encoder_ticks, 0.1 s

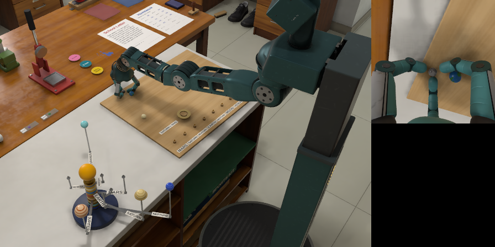R joints 4 66 26 -10 -51 -165, 743 -57 8, 4 0 -100, -96 26 -3, 27, tips 0 -22 136, 19 11 136, -19 11 136. Torso joints 515. Base. Camera -211 1015 1167, 37 -62 -69, -85 -52 2
2090,2797,2346,1939,1468,169,27,0,-22,136,19,11,136,-19,11,136,515,0,0,2048

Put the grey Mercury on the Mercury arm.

2090,2800,2338,1939,1473,170,18,0,-17,136,15,9,136,-15,9,136,515,0,0,2048
